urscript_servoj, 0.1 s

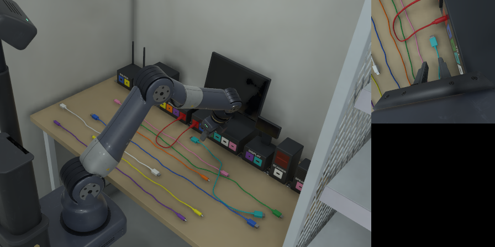R joints 17 45 66 21 75 -110, 584 -77 877, 2 36 -93, 100 -6 0, 28. Torso joints 401. Base. Camera -528 -834 1969, 62 48 -61, 66 -75 8
servoj([0.2946, 0.7899, 1.1444, 0.3705, 1.3101, -1.9249])
rq_move(190)
set_torso([0.401])
set_base([0.000, 0.000, 0.0000])

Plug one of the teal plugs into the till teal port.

servoj([0.2672, 0.7979, 1.1607, 0.3919, 1.2922, -1.9199])
set_base([0.000, 0.000, 0.0001])
